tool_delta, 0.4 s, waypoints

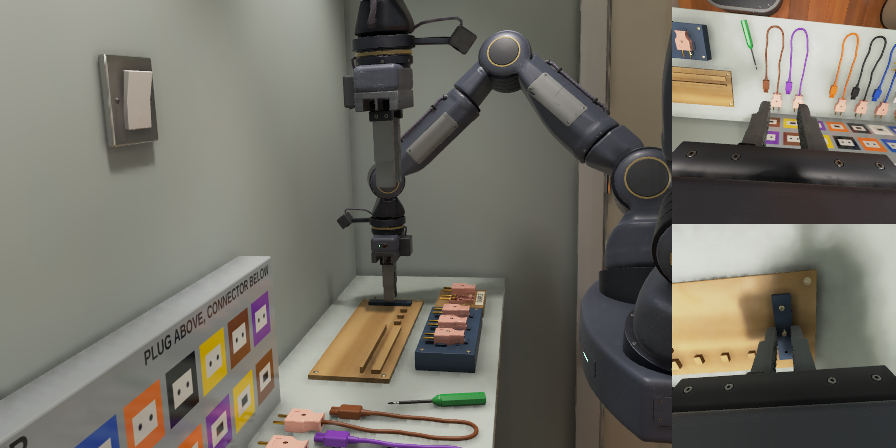R 88 385 1331, 0 100 0, 25 0 97, 15. L 56 91 797, 1 100 0, -25 0 -97, 30. Base. Camera 417, -1 18 98, 100 5 0

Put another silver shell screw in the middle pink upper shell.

R500500500500500499485 L500500500500499500500 B500500500
